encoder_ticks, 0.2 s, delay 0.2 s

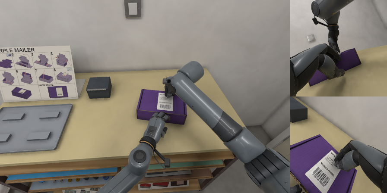R joints 44 22 -39 87 32 -74 36, 661 -21 945, -7 10 -99, 96 27 -5, 0, tips 17 40 123, 24 51 125, 6 50 124, -13 52 121. L joints -8 13 -39 99 -86 -21 107, 518 -22 895, 67 -36 -65, -69 0 -72, 30, tips 17 -24 124, 26 -70 125, 6 -70 125, -15 -71 121. Torso joints 685. Base. Camera 131 13 1443, 70 11 -70, 15 -99 0
2554,2298,1606,3043,2407,1208,2462,0,17,40,123,24,51,125,6,50,124,-13,52,121,1953,2198,1603,3177,1073,1809,3268,30,17,-24,124,26,-70,125,6,-70,125,-15,-71,121,685,0,0,2048

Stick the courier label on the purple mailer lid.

2547,2297,1601,3039,2400,1219,2462,0,18,43,123,24,49,124,6,50,124,-14,52,121,1954,2198,1603,3176,1074,1809,3267,30,17,-24,124,25,-70,125,6,-70,125,-15,-70,121,685,0,0,2048
